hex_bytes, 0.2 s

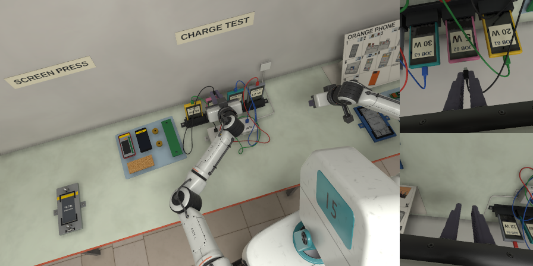R 395 1024 622, -9 90 43, -98 0 -20, 24. L -11 1009 670, -24 49 84, -96 1 -28, 12. Base. Camera 1215, -7 90 44, 100 7 0

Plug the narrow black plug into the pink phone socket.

800800800800800800D097FC7FA810800800800FFF800800800
